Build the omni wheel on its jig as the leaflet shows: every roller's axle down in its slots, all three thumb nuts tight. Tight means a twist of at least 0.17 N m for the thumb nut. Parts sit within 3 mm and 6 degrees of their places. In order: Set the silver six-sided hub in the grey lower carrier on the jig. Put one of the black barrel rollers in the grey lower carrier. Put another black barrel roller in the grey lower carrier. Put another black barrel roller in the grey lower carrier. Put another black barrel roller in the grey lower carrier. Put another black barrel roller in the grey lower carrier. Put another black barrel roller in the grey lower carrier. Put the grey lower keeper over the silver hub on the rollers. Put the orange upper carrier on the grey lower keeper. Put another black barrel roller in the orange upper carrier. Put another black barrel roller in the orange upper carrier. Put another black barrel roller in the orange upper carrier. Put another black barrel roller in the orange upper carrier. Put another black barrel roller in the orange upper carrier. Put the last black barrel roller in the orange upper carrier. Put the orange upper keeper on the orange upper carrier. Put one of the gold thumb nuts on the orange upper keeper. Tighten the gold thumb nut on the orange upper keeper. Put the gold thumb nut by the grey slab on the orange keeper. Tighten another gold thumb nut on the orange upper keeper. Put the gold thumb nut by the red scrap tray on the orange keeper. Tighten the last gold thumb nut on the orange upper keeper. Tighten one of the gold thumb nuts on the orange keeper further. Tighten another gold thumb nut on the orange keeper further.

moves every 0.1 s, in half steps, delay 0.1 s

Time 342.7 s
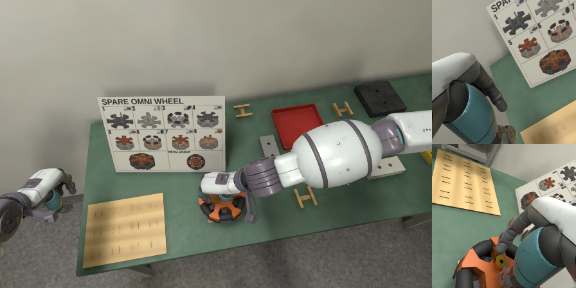C559 R495703318497600501406497534006t509540654i536578655m509555588e631618327 L391677310500600500513500401014t521466653i523418655m508446593e395628170

Rt501508499i500492499
Rt506509499i495492498
Rt508508499i495492498
Rt506504500i496495499
Rt506503500
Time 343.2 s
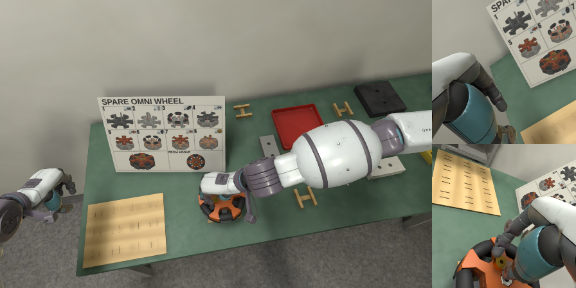C559 R494703318497600501406497534000t508549653i537570654m509555588e631618327 L391677310500600500513500401014t521466653i523418655m508446593e395628170

Rt506503500
Rt506503500i497495498
Rt507503500
Ri497495498
Rt507504499i497495498
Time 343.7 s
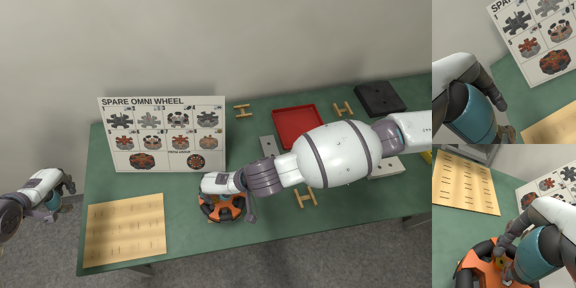C559 R494703318497600501406497534000t509547653i535572655m509555588e631618327 L391677310500600500513500401014t521466653i523418655m508446593e395628170

hold
hold
Rt503504499i499495498
Rt499499500i501500499
Rt497496500i503503499
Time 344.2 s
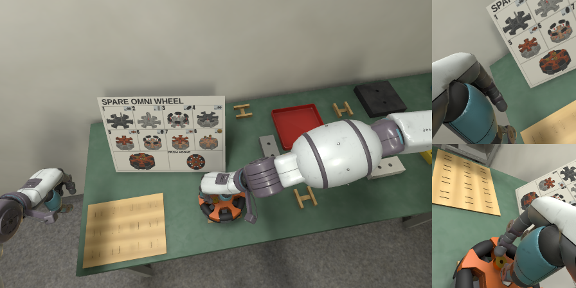C559 R494703318497600501406497534000t510545653i533574655m509555588e631618327 L391677310500600500513500401014t521466653i523418655m508446593e395628170

Rt499495500i502504500
Rt503494500i497505500
Rt508494500i492505500
Rt511496500i490504500
Rt499500500i501500500
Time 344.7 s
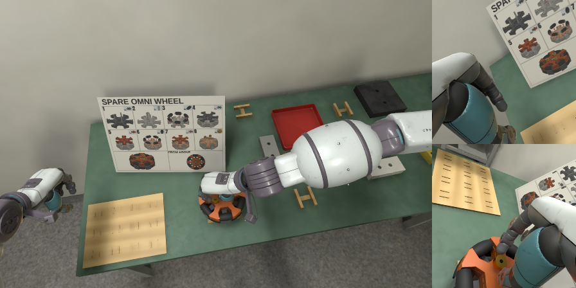C559 R495703318497600501406497534010t516537653i528581654m509555588e631618327 L391677310500600500513500401014t521466653i523418655m508446593e395628170

Rt501499500i499500500m500500502
Rt504498500i496500500m500499505
hold
Rt504506500i496500500
Rt502505500i499497500
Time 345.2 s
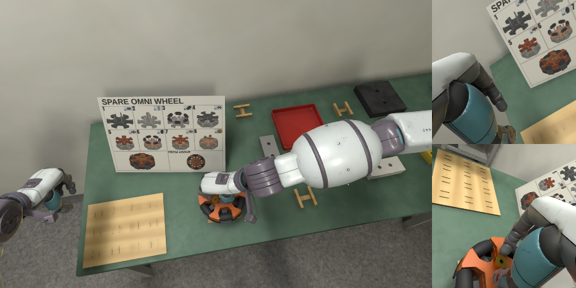C559 R495703318497600501406497534012t520536653i524581654m509554593e631618327 L391677310500600500513500401014t521466653i523418655m508446593e395628170

Rt501505500
Rt500499500i500496501
Ri500496501
Ri500498500
R500502500t501505499i501497498m500500499
Rt501506499i501497498m500500496
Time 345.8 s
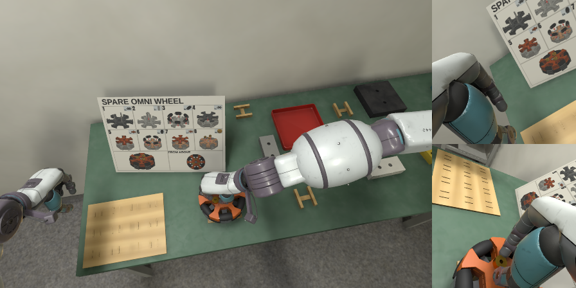C559 R494703318497600501406497534007t521538653i523577656m509554593e631618327 L391677310500600500513500401014t521466653i523418655m508446593e395628170

hold
Rm500500496
Rt500503499m500500496
Ri500496499
hold
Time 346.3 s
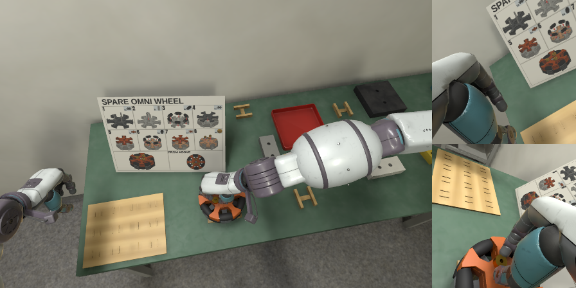C559 R495703318497600501406497534006t521540653i524578655m509554588e631618327 L391677310500600500513500401014t521466653i523418655m508446593e395628170

hold
hold
Rt501504499m500500498
Rt501505499
hold
Ri501496499
Ri501495499m500500499
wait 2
Rm500501499
Rt501506499
Rm500500499
hold
Rt501504499i501496499m500500502
Rt500496500i501504500m500500503
Rt498495500m500500504
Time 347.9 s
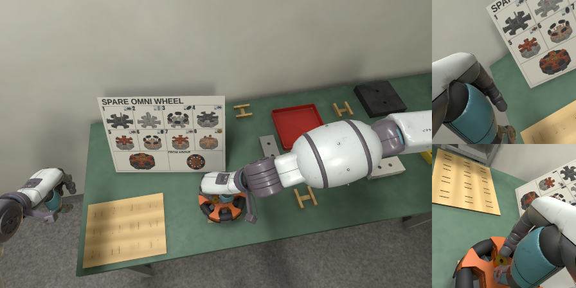C559 R495703318497600501406497534006t521540653i524578655m509555584e631618327 L391677310500600500513500401014t521466653i523418655m508446593e395628170

Rt493497500i506502500m500500503
Rt487503500i511497500m500501503
Rt486508500i514493500
Rt490509500i510492500m500500502
Rt498508499i503493499m500500502
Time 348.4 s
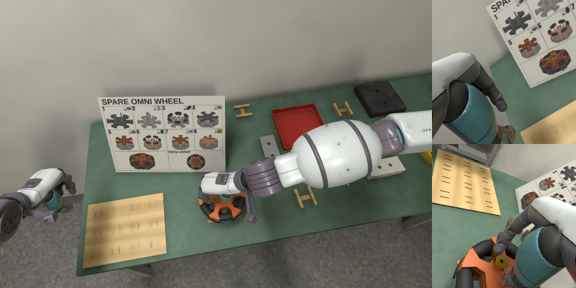C559 R495703318497600501406497534002t505542654i540574655m509555589e631618327 L391677310500600500513500401014t521466653i523418655m508446593e395628170

Rt505509499i497492498
Rt507509499i494491498m500500501
Rt507504500i495494499m500500501
Rt507503500
Rt508502500i496496498
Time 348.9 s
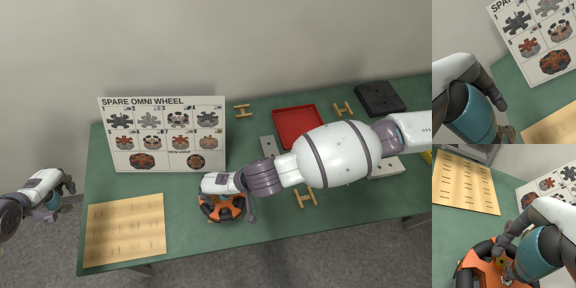C559 R494703318497600501406497534000t508548653i537571655m509555590e631618328 L391677310500600500513500401014t521466653i523418655m508446593e395628170

Rt509502499i495496497
Rt510502499i493496497m500500501
Rt511503499i493495498
Rt511504499i493494498
Rt510505498i495493498
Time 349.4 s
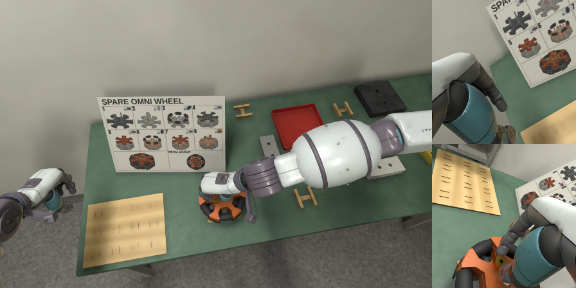C559 R494703318497600501406497534002t515543653i528576655m509555591e631618328 L391677310500600500513500401014t521466653i523418655m508446593e395628170

Rt509506498
Rt504498500i498501500
Rt502495500i499504500
Rt501495500i499505500
Rt496497500i503503500
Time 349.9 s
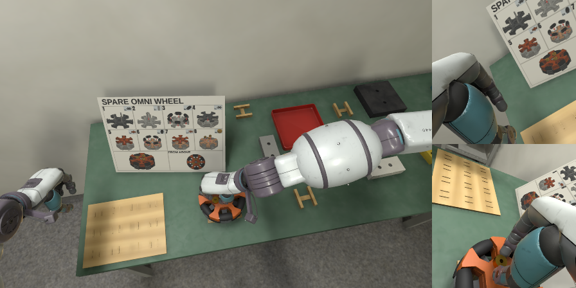C559 R495703318497600501406497534009t522538653i523580655m509555592e631618327 L391677310500600500513500401014t521466653i523418655m508446593e395628170

Rt489501500i510499500
Rt484506500i515494500
Rt486509500i513491500
Rt494509499i506492499
Rt502509499i499492498
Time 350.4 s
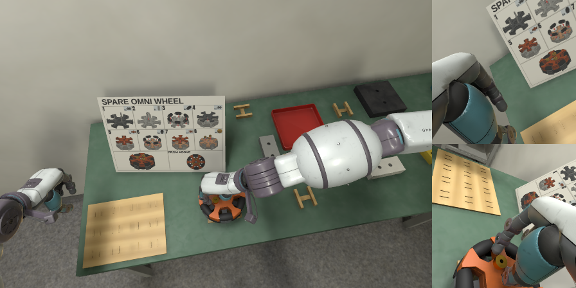C559 R495703318497600501406497534000t504544654i540573655m509555592e631618327 L391677310500600500513500401014t521466653i523418655m508446593e395628170

Rt507509499i495492498
Rt508505500i495494499
hold
Rt507502499i496496498
Rt508502499i496496498
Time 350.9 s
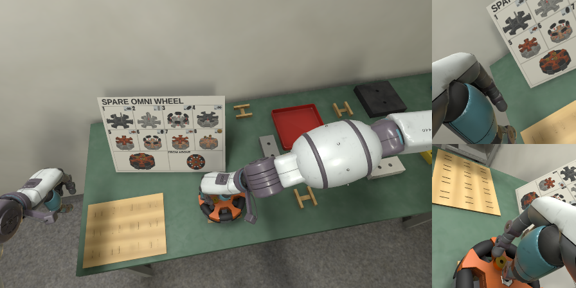C559 R494703318497600501406497534000t508548653i536571655m509555592e631618328 L391677310500600500513500401014t521466653i523418655m508446593e395628170

Rt509502499i494496498
Rt510502499i493496498
Rt511504498i493495497
Rt511505498i494494497
Rt510507498i497493498
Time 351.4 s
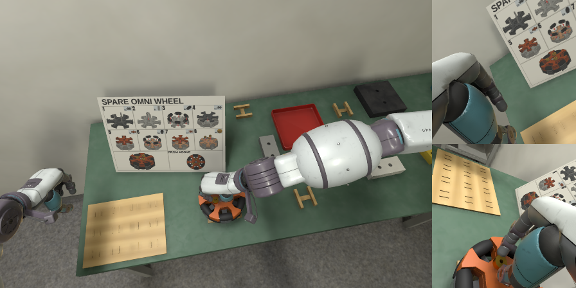C559 R495703318497600501406497534004t518541653i525576655m509555592e631618328 L391677310500600500513500401014t521466653i523418655m508446593e395628170

Rt505499500i498501500
Rt503496500i499503500
Rt502494500i499505500
Rt499496500i501504500
Rt492499500i508501500
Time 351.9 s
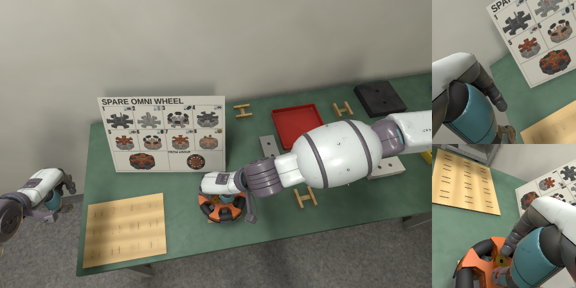C559 R495703318497600501406497534011t522536653i523581655m509555592e631618328 L391677310500600500513500401014t521466653i523418655m508446593e395628170

Rt485505500i513496500
Rt484509500i514492500
Rt490509500i509491500
Rt499509499i502492499
Rt506509499i496491498
